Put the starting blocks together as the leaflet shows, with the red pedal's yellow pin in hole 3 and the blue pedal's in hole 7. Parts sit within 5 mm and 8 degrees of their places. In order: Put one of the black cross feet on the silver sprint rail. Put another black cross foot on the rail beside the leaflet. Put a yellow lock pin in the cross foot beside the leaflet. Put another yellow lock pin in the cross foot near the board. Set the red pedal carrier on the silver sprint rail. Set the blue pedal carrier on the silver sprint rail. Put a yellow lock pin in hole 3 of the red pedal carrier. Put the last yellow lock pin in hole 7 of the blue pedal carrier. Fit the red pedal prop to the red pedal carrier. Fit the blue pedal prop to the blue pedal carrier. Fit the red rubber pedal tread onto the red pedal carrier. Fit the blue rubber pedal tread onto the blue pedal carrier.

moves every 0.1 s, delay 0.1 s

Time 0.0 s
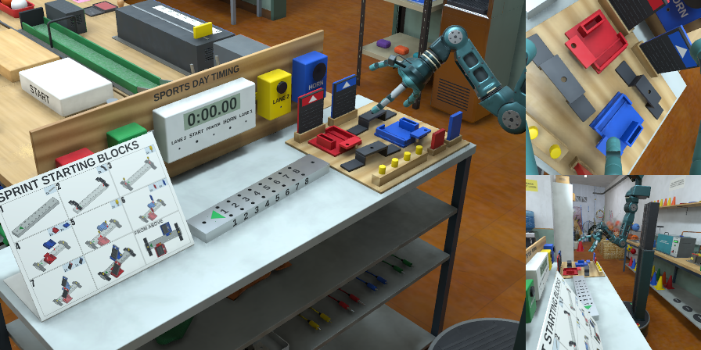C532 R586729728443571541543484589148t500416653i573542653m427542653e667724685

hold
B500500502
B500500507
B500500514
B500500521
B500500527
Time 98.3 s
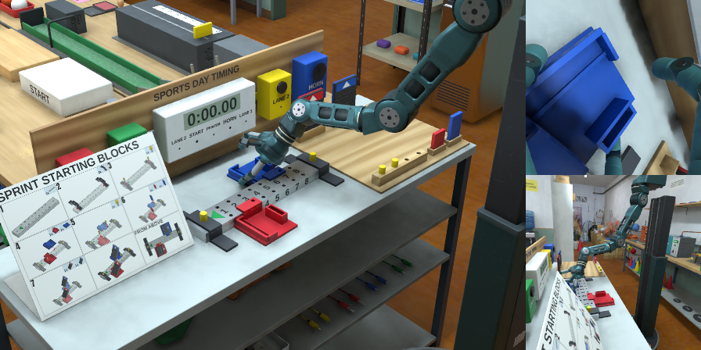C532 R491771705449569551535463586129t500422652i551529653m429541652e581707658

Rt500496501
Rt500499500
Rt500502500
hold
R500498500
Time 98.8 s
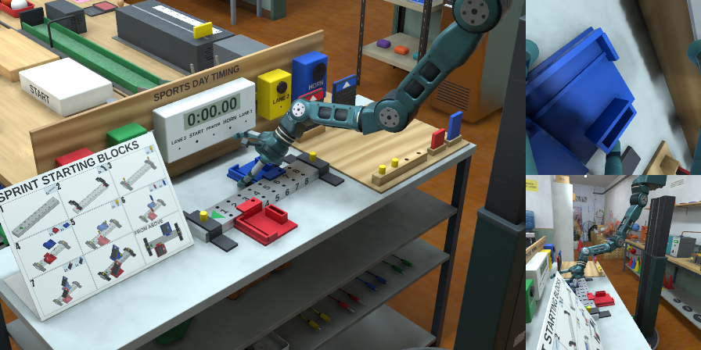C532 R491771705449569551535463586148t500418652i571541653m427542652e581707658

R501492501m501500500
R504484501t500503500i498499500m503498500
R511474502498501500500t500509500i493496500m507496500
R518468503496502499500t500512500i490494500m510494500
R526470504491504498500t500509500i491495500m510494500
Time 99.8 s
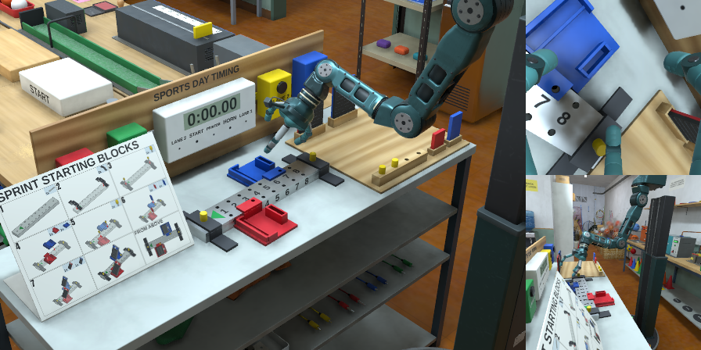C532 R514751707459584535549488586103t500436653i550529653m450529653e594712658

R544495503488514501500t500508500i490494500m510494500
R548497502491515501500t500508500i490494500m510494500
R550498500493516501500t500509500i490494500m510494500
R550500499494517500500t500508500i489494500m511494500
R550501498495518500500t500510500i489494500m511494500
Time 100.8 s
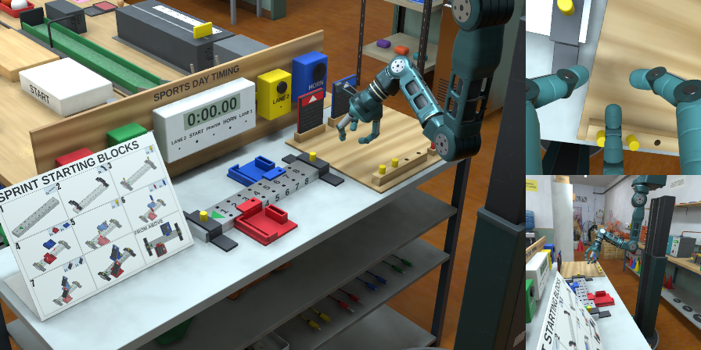C532 R567751706483593532591502542039t500469653i523513653m477513653e617718637

R535506494495515490500t500503498i492495497m508495497
R535508493495514489500t500503500i499499500m501499500
R538512492496511490500t500504499i497498499m503499499
R538516491497508493500t500509497i492495496m508496496
R527517493498505496500t500501501i502501501m498501501
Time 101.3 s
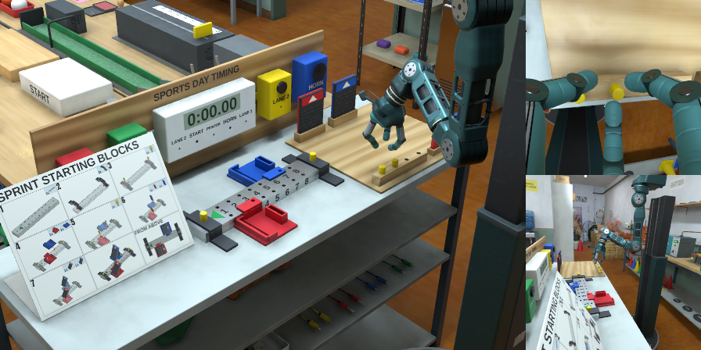C532 R588757702506597525597489521024t500476651i516509651m484510650e619718630

R515516496t500500501i501500500m500500501
R506510499t500498502i506504503m494503503
Ri504502501
hold
hold
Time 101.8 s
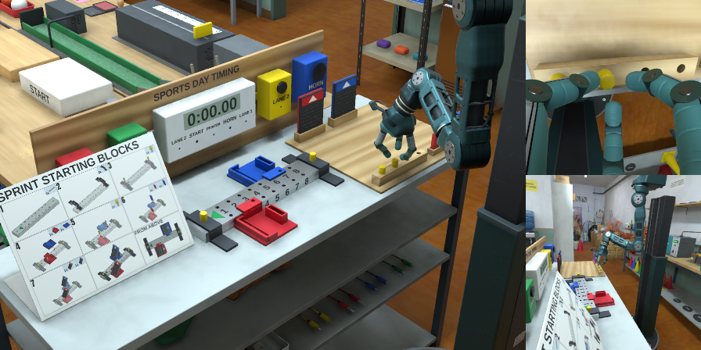C532 R592761701508597524597487519030t500476653i520512652m480511653e619718627

R500507500
R500515500t500503500i498499500m503498500
R500517500t500503499i497498499m504498499
R500515500t500508497i491495496m510494495
R500509499t500501500i500500501m501499500
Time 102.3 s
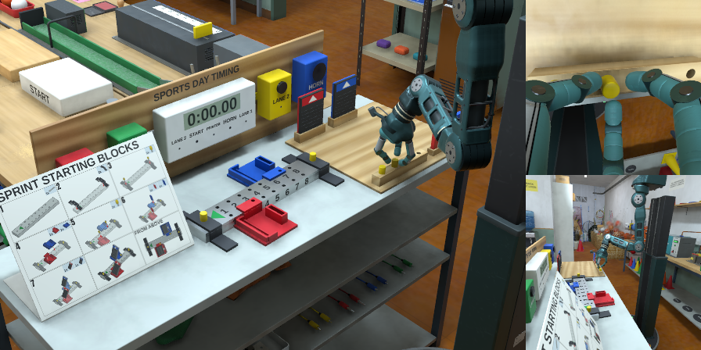C532 R592768701508597524597487519022t500480651i517510651m484509651e619718626

R500503500t500504499i496498498m505497498
Rt500507497i492495496m508495496
R500500500t500509496i489494494m511494494
Ri491495496
R500499500t500508497i491495496m510494495
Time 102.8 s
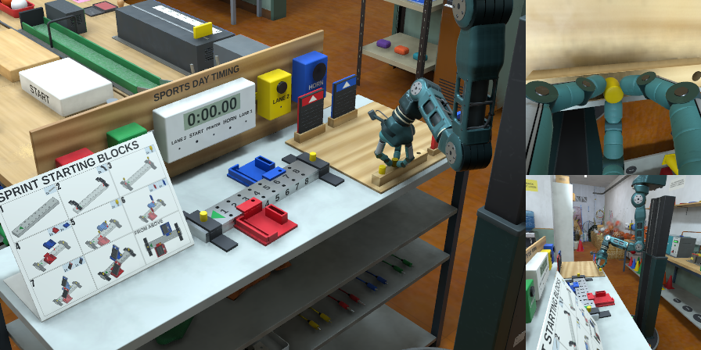C532 R592769701508597524597487519015t500483650i514508650m488507650e619718626

R500494500
R500490500i490494495
R500486500t500509496m511494494
R500483500
R500482500i489494494
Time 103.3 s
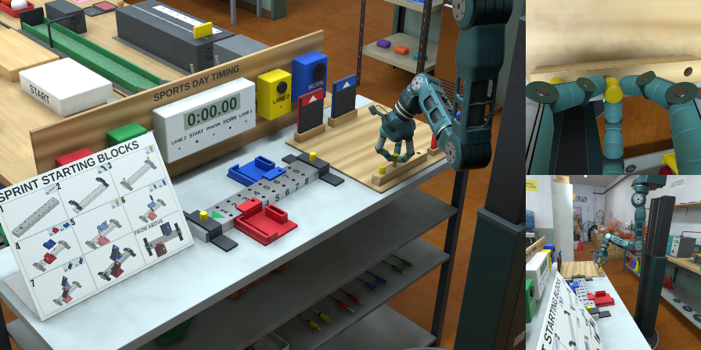C532 R592763701508597525597487519014t500484651i514508650m488507650e619718627

R500485500t500510495m512493493
R500492500
Ri488493494m512492493
R500499501
Rt500511495i488493493m513492492
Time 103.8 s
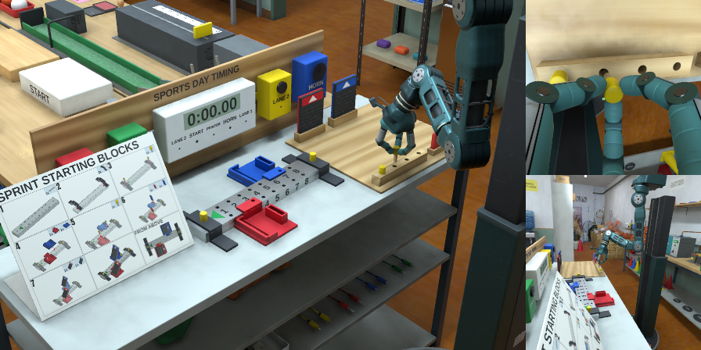C532 R592759701508597524597487519014t500484651i513508650m488507650e619718628

R499499500i487492493m514492492
R492497498
R484495497500498500500
R475495495500495502500
R467497493500491504500
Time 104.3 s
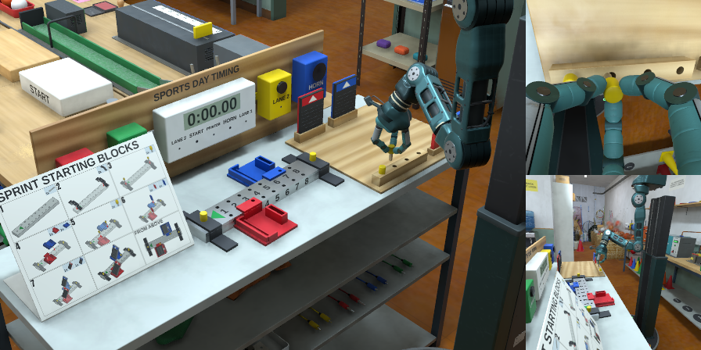C532 R586757699506597525597488523014t500484651i513508650m488507650e619718629

R466499493500487505500
R469500493500484506500
R472500493501483507500
R474500493502483507500
R474500492503484507500
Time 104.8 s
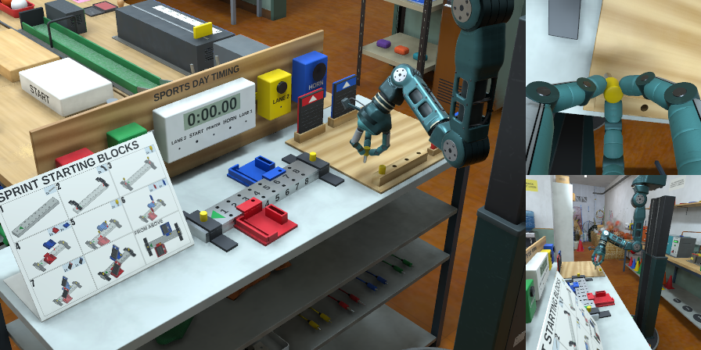C532 R568757695488596526587497550014t500484651i513508650m488507650e619718633

R475500491503484506500
R474500491503483506500
R473500491504482505500
R472500490504483503500
R471501489504483502500
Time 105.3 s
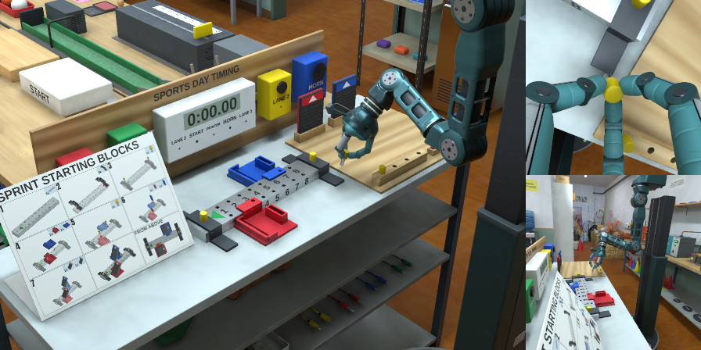C532 R555757691472593526569500572014t500484651i513508650m488507650e618718634

R471500488503482501500t500511494i488492493m513491492
R471500488503482500500m513491492
R471500488504483499500m513491492
R471500487504483499500m513491492
R471500486505482500500m513491492
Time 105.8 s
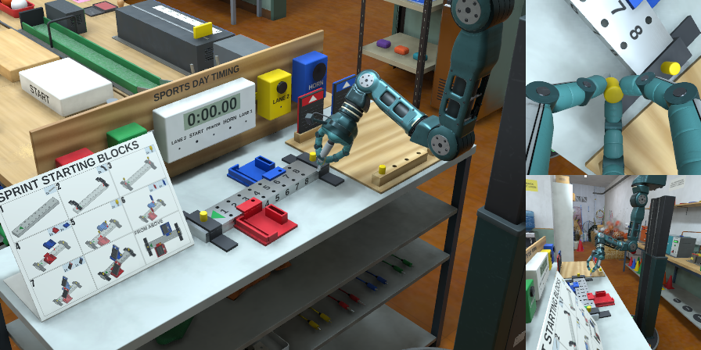C532 R536757683464591522538493592014t500484651i513508650m488507650e610718643

R472500486505483501500m513491492
R472499486505483501500m513491492
R472499486506483501500m513491492
R472500486506483500500i488492493m513491492
R472500485505483500500i488492493m513491492
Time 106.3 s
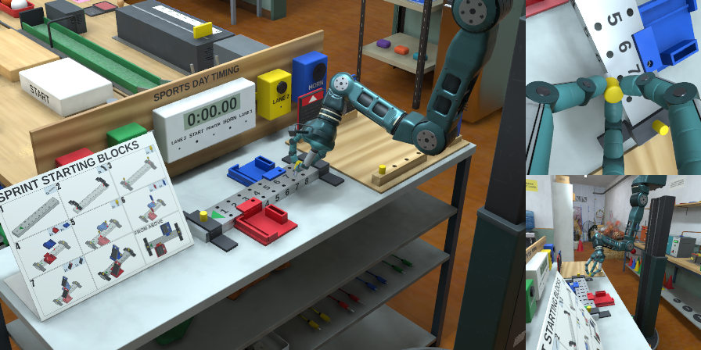C532 R520757675457588518507483598014t500484651i513508650m488507650e601716647

R472500484504483499500i488492493m513491492
R472500484504483498500i488492493m513491492
R472499484503483497500i488492493m513491492
R473499484501483494500i488492493m513491492
R475500486499486490500i488492493m513490492
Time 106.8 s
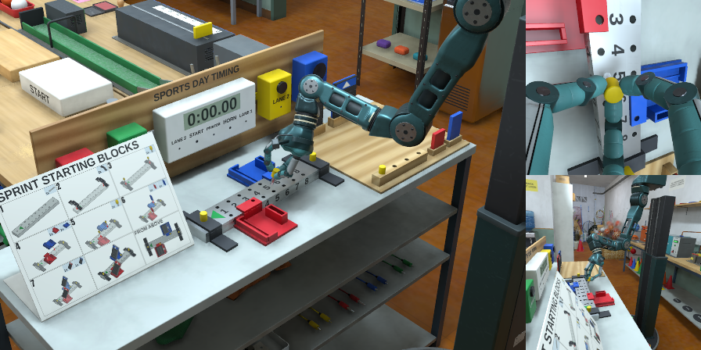C532 R506757667456589511477477595014t500484651i513508650m488507650e589713650

R476500487498490487500i488492493m513490492
R477501486497493486500i488492493m513490492
R479503486497495487500i488492493m513490492
R484507489498498491500i488492493m513490492
R490510492i488492493m513490492
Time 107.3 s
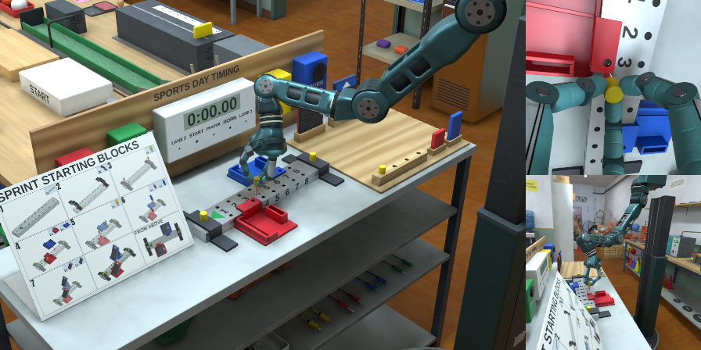C532 R494759658478597501458489590014t500484651i513508650m488507650e562696654

R496507496i488492493m513490492
R499502499i488492493m513490492
Ri488492493m513490492
Ri488492493m513490492
R500501500i488492493m513490492
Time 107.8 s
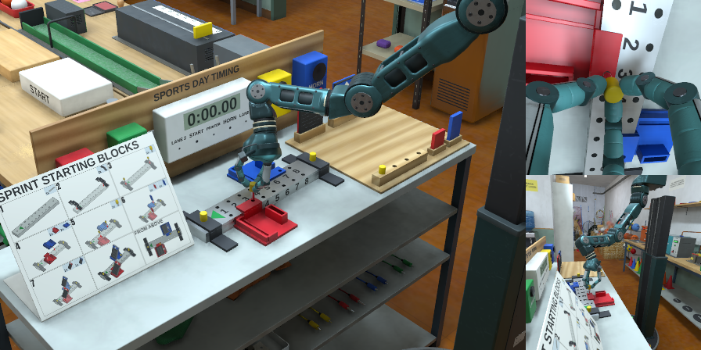C532 R492761657478598501458490590014t500484651i513508650m488507650e560695654

R500504501500500498500i488492493m513490492
R499507502501500497500i488492493m513490491
R499509502i488492493m513490491
R500510501i488492493m512490491
R500510500i488492493m512490492
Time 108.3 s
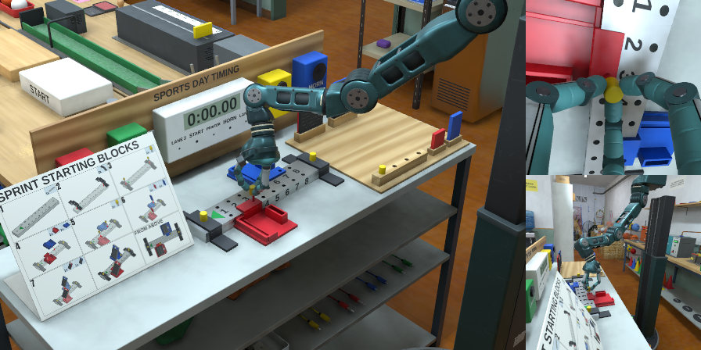C532 R492765658481598502458490590014t500484651i513508650m488507650e558692654

R500509500i488492493m512490492
R500509500i488492493m512490492
R500509500i488492493m512490492
R500506500i488492493m512490492
Ri488492493m512490492
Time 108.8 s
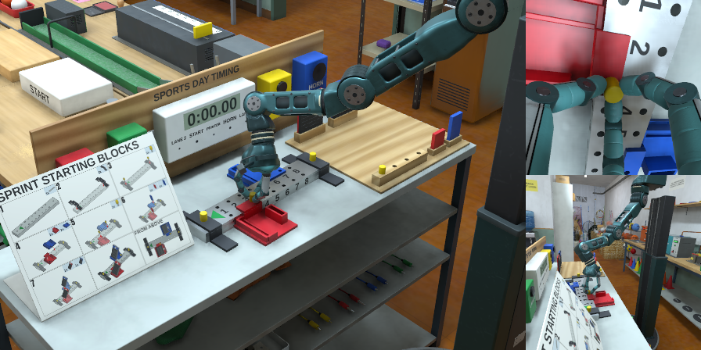C532 R492769658481598502458490590013t500484651i513508650m488507650e556690655

R501501500i488492493m512490491
Ri488492493m512490492
Ri488492493m512490492
R501501500500500499500t500508496i491494495m509492494
Rt500503499i497498499m503497498
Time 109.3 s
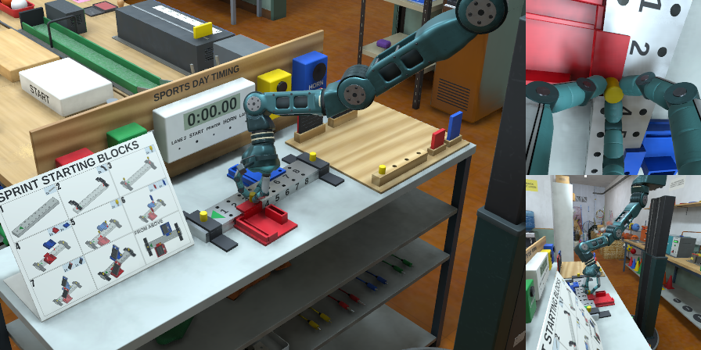C532 R492769658480598502458490590014t500484651i513508650m488507650e556690655

R500501500t500499500i501500500m499500500
Rt500499500
Rt500498500i501501500m499501500
Rt500498500i502501500m498501500
Rt500494500i506503500m493504500
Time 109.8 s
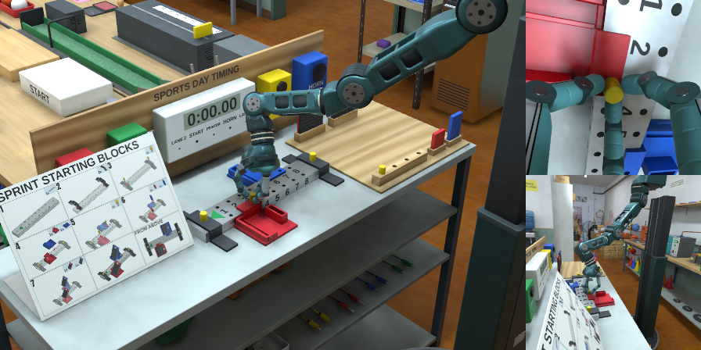C532 R492770658481598502458490590019t500481651i516509650m486508650e555689655

Rt500491501i508505501m490506501
Rt500489502m491505502
Ri505503502
R500499500t500498500m497502501
R501492501t500501500
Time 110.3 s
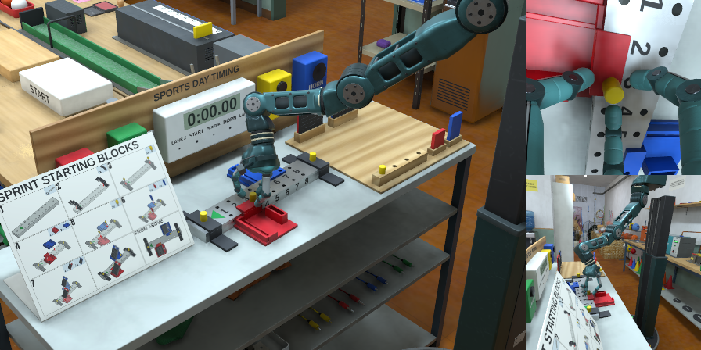C532 R492769658481598502458490590041t500470652i524514652m476514652e555689655

R504485502500500501500
R510483504500501503500
R518484506500503506500
R523487508500507509500t500505500i496498500m504498500
R528493509500513512500t500503499i496497498m504498499
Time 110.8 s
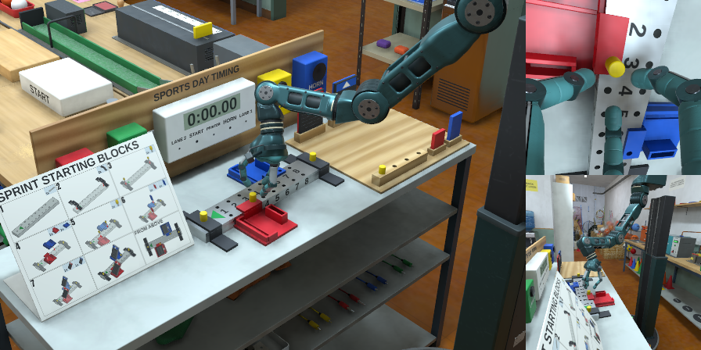C532 R499761660473596503464487592039t500472652i524514653m476514652e570703653

R533497511499519514500t500501500i498499500m501499500
R535498512496525512500t500502499i498499499m502499499
R536498513493529508500t500508498i491495497m509495497
R537498513491530505500t500500501i499500500m501500500
R537499513491530504500t500504499i494496498m506497498
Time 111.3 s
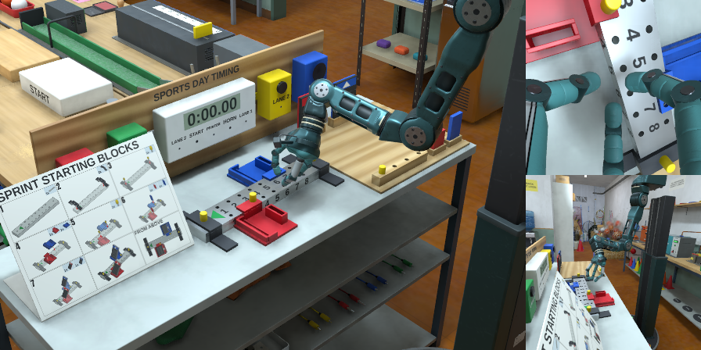C532 R518759667459591512512493599024t500478651i517510650m482510650e600716646

R536499513491530503500t500498501i504502502m497502502
R536499513491531503500
R536499514491531503500
R536498514490530502500
R536498513491530502500
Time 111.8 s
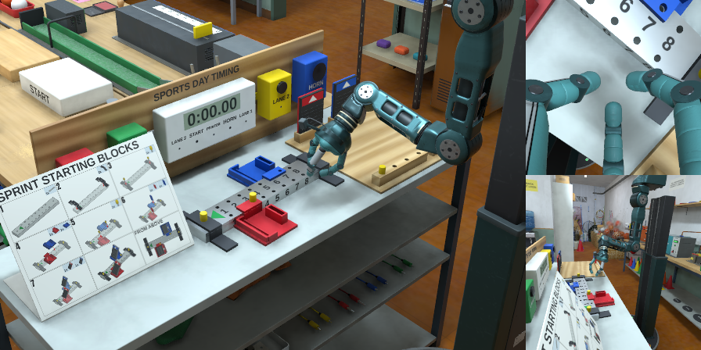C532 R536759674463591517561510579030t500477652i520512652m480512652e616718637

R535499513492531502500
R535499513491531501500
R535498513490530501500
R535498514488529500500
R534499514487529500500
